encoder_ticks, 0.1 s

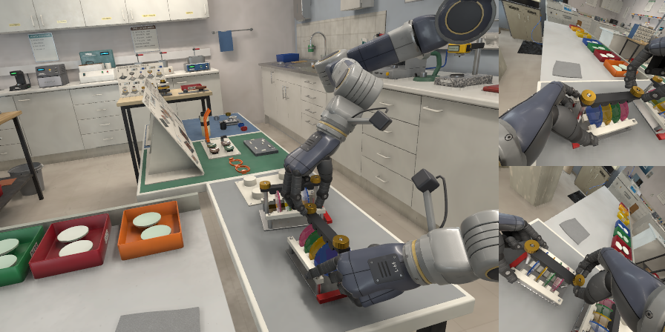R joints 46 69 -100 110 33 -72 67, 477 -120 964, 0 0 -100, 100 9 0, 22, tips 13 27 124, 24 64 125, 6 64 125, -10 43 56, -22 42 51. L joints 71 14 -94 94 43 -38 28, 475 -6 897, 2 -76 -64, -100 -1 -1, 61, tips 15 4 125, 16 -98 126, 6 -45 63, -11 -43 56, -22 -42 51. Torso joints 657. Base. Camera 712 427 1274, -21 -91 -35, -96 25 -8
2577,2830,908,3304,2422,1231,2814,22,13,27,124,24,64,125,6,64,125,-10,43,56,-22,42,51,2856,2206,975,3112,2536,1614,2370,61,15,4,125,16,-98,126,6,-45,63,-11,-43,56,-22,-42,51,657,0,0,2048

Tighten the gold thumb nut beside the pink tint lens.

2639,2903,872,3273,2601,1459,2506,22,13,27,124,24,64,125,6,63,124,-10,43,56,-21,42,51,2845,2211,983,3108,2543,1611,2369,46,15,-31,125,16,-61,127,6,-45,63,-11,-43,56,-22,-42,50,657,0,0,2048
